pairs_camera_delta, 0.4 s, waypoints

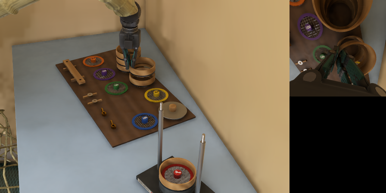R -59 -138 1636, -1 81 58, 99 7 -9, 9. Base. Camera 942, 0 -81 -58

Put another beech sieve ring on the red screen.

position x=-6 y=+65 z=-127 rotation rx=+0.2 ry=-8.0 rz=-5.6 grip=-9 | base forward=+0 left=+0 turn_left=+0.0
